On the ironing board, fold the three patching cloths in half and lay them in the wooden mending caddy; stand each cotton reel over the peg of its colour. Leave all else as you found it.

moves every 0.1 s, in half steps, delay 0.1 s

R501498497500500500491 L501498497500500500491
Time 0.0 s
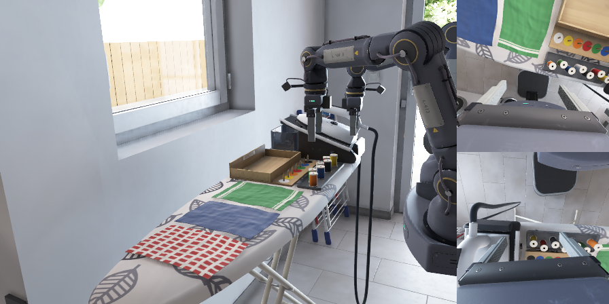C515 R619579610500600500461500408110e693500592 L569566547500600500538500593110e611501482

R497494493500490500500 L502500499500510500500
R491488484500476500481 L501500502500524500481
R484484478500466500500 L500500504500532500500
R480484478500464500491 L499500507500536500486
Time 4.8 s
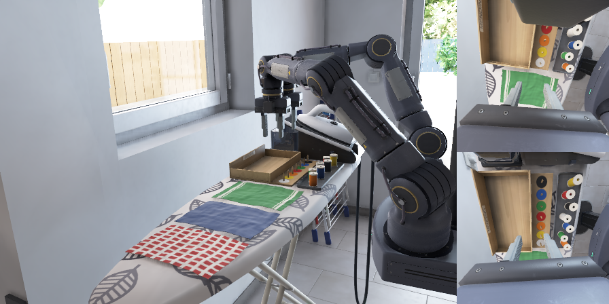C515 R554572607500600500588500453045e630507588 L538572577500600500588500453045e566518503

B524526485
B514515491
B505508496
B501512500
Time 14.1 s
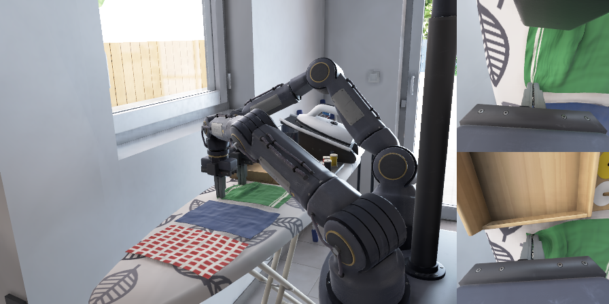C515 R513614581499600500583501444002e577521551 L494614553500600501583500445002e518545479

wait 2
R506490498502496504500 L501490493500498504500
R507474497505494507500 L503474492501498508500
R513460495506496510500 L509460490505498511500
R517456489508500510500 L516456487507500512500
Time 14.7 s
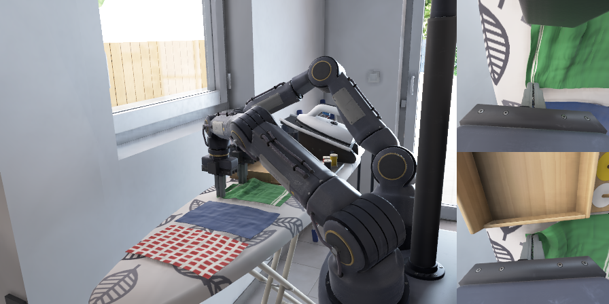C515 R513612581497600501584503446002e580519550 L494612553497600501584503445002e519543477

R521458487509500511500 L522458484507500512500
R524462485507500512500 L523462484507500512500
R530466483507500512500 L527468482507500512500
R533470480506500510500 L532470478507500512500
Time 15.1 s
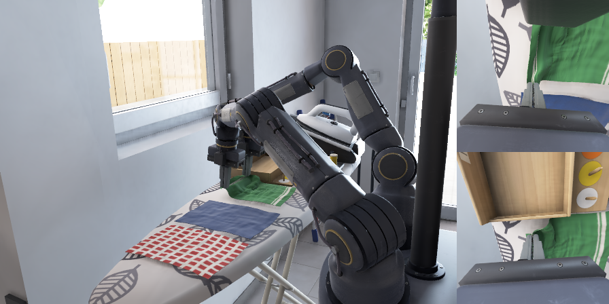C515 R517604579489599507584513447002e589512546 L498604551489599506583512446002e522531472

R534474477508500510500 L537474476506500510500
R538476477508500510500 L539476475506500510500
R542480476507500512500 L540482472507500512500
R544486475507500512500 L542484471509500511500
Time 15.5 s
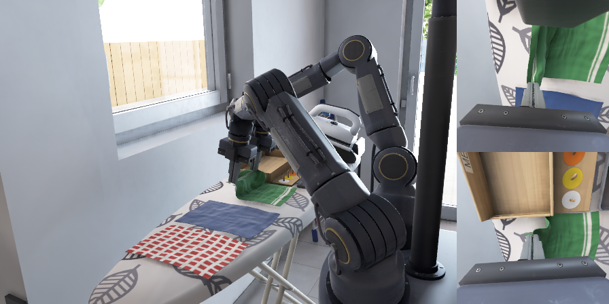C515 R524599575482598512582522448002e600506541 L505599547481598511582522447002e527521465

R544492475507500512500 L543490473509500511500
R541494474506500510500 L541494474506500510500
R527496482 L526498480503500507500
R510498494503500501500
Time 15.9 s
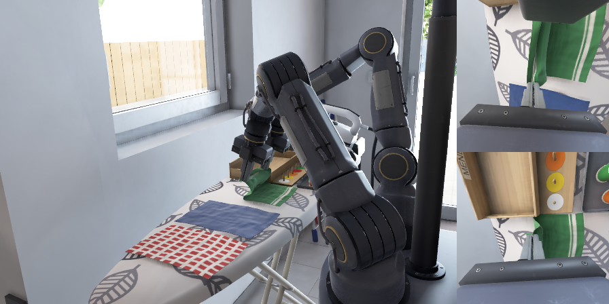C515 R533597570473595516580531449002e611502535 L514597542474595517580531448002e533513458

R499500498
L499500498
hold
hold
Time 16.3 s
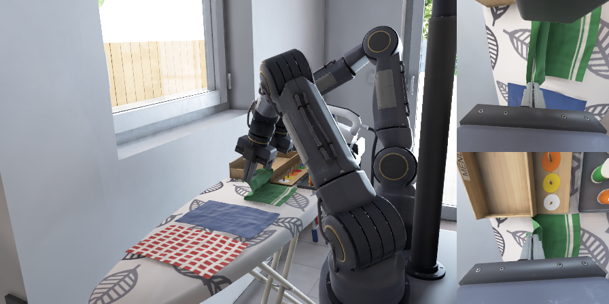C515 R534597569473595517580532450002e613501534 L515597541473595517579532448002e534512458

R519502494501496502500 L520502491501492502500
R537506489502492504500 L541506485503486503500
R546510485 L554510484
R541514485503498503500 L549514484502496504500
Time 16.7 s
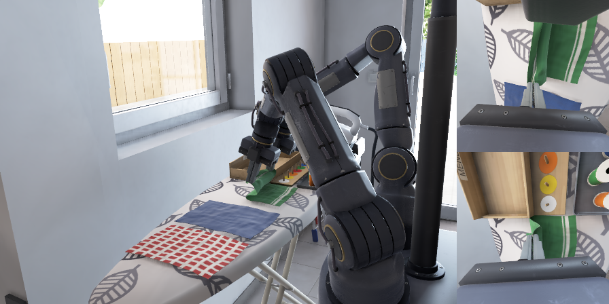C515 R537598569471594517581533452002e616501533 L519598540471594517581533452002e537511458

R536524487 L541524485
R532530489503500503500 L540530486501500502500
R528534490 L534536488502500504500
R523536493501500502500 L527538491
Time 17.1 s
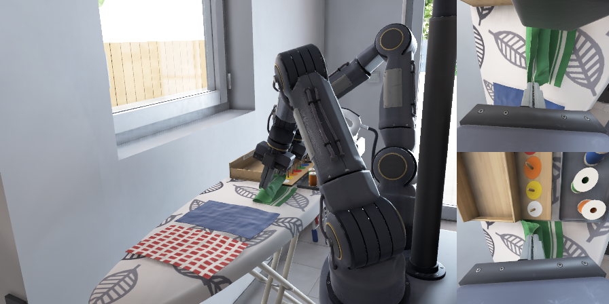C515 R545602566469593518581536453002e620500531 L528602537469594517582535454002e542510458

R517540493501500502500 L518542492503500503500
R510540494 L512540493
R507526495501500502500 L507526495
R503508497501500502510 L503508497500500500510
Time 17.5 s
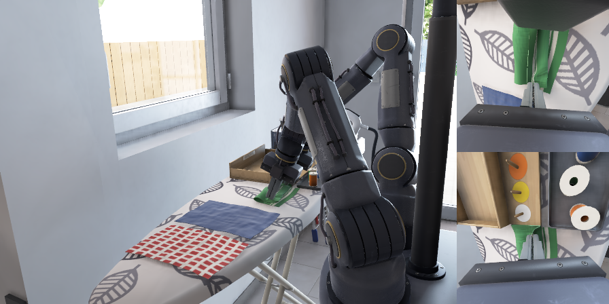C515 R548611565468593518580537453002e618501532 L532611536467593518581537454002e545511461

R505498496498500496508 L504498494496500495508
R507496495496500491518 L508496492494500490518
R508496494495500487500 L508496492493500488500
R510496492492500486518 L510496494495500487521
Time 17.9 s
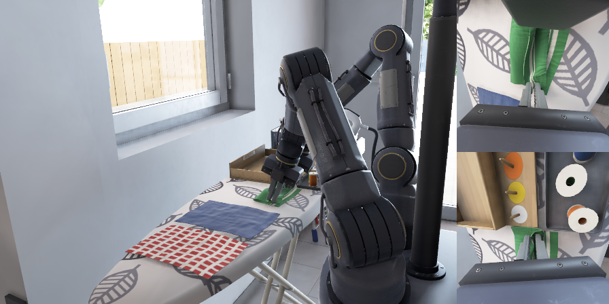C515 R549612565470594517581534453012e618501533 L533612535471594516582534454009e544511462

R511496491492500486500 L511496491495500487500
R513496490493500488513 L513496490493500488510
R513496490493500488500 L513496490493500488500
R511494491493500488500 L512496493493500488500
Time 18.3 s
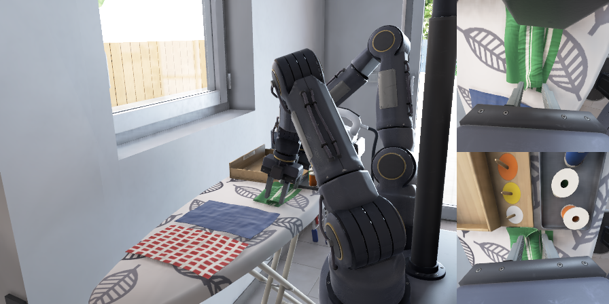C515 R551611564479597512584524451040e617501534 L535611534479597512584524452040e540512461

R506496493
R502498495 L503498497498500496500
hold
hold
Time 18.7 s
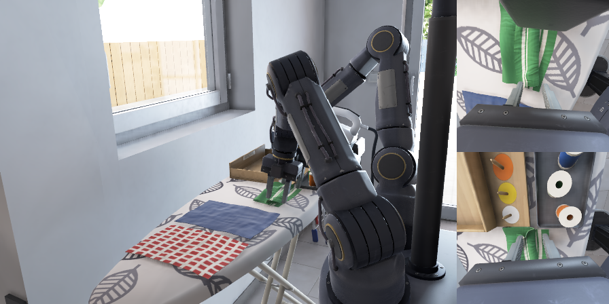C515 R553611563484598509585518451040e616501534 L537611534485598508586517451040e538513461

hold
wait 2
R508498492496498491500 L508500492497500493500
R517498489492498482500 L516498487491500484500
R520498485490498480500 L520498485490500482500
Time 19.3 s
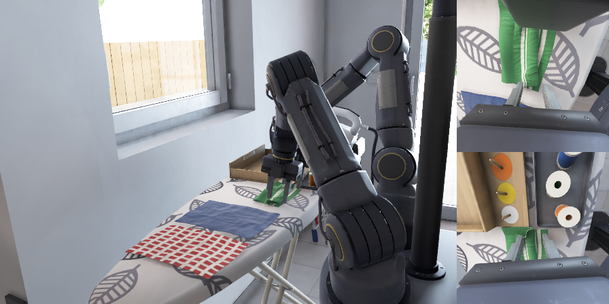C515 R553611562486599508586516451040e616501534 L537611533487599508586515451040e537513461

R522498484491500484500 L522498484492500486500
R524500485493500488500 L523500484493500488500
R522500486496500491500 L524500485496500491500
R522500486498500494500 L522500486498500494500
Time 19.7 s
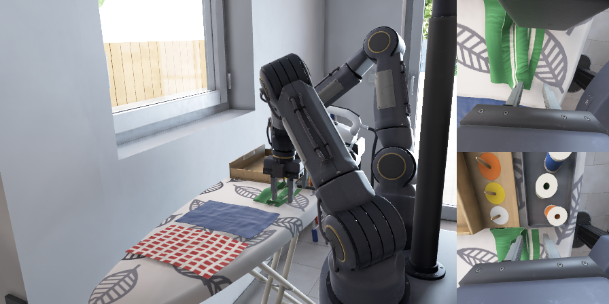C515 R558611560498600501587502451040e614502535 L541611530497600501587503451040e534515461

R522498484 L522498484
R522494484 L522496484
R520492485 L520492485
R513494490 L513494490
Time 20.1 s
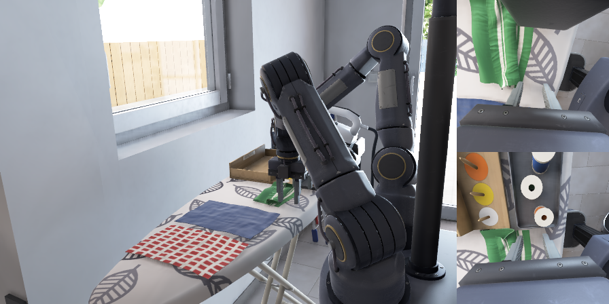C515 R562611557500600500587500451040e617501533 L546611528500600500587500451040e534514460

R507496495
hold
hold
R506482493 L507480495
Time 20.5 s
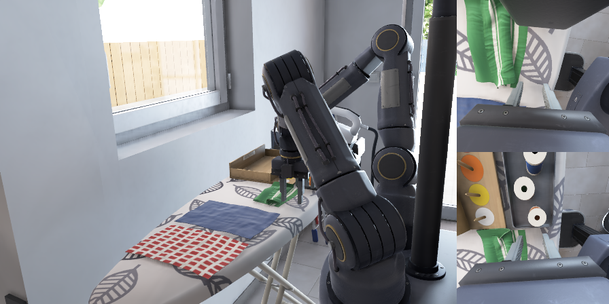C515 R564610556500600500587500451040e618501532 L547610527500600500587500451040e535513460

R509462490500502500500 L510460494
R506442493 L507440495
R496432500 L496432500
R482428508 L482428510
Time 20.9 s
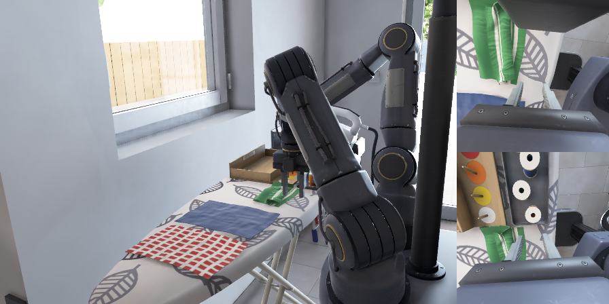C515 R565604556500600500587500450040e623500529 L549604526500600500587500451040e536511457

R467426514 L469428513499502498500
R446432505 L443434504
R426442490 L422440489
R417456472 L414456471
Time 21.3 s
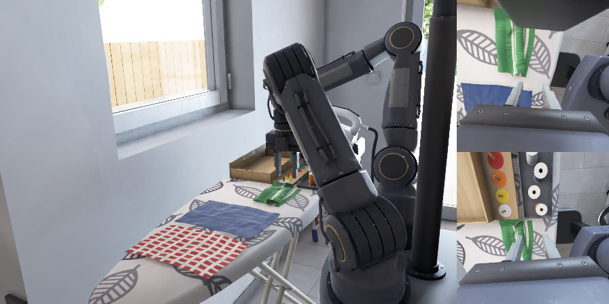C515 R558589558500600500587500450040e624500528 L542589529500600500587500450040e534509453

R418470461500502500500 L418468461
R427480455 L425480456
R436486455 L434486456501502502500
R446490460 L443490461
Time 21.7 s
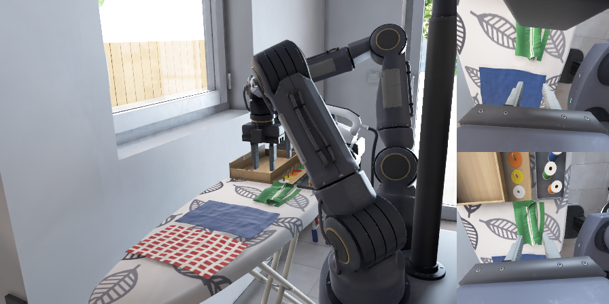C515 R542582551501600500586499449040e614501532 L525582522501600500587499450040e529508445

R455492465 L453492465
R465494473501502502500 L462494472
R474496480 L474496479
R486496488 L486498488
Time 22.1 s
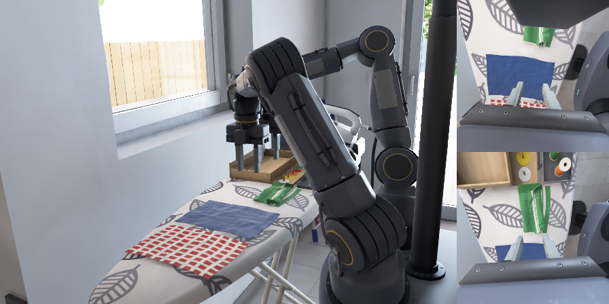C515 R532581545501600500586500449040e607501534 L515581516500600500586500449040e526506439

hold
L502500499500502500500
hold
hold
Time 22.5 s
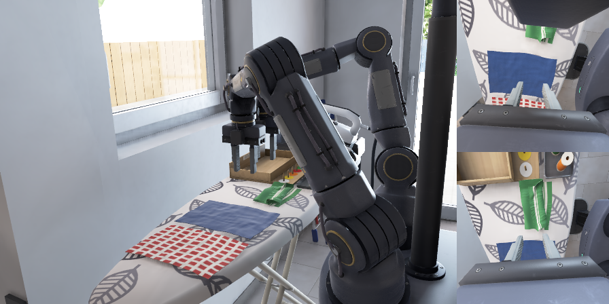C515 R530581543500600500586500449040e605502534 L513581514500600500586500449040e525506438

L501498497
hold
R509504507 L511502506500498500500
R524510520 L526508521
R537518537500498500503 L540518539500498500503
R543524545 L549524549500496500500
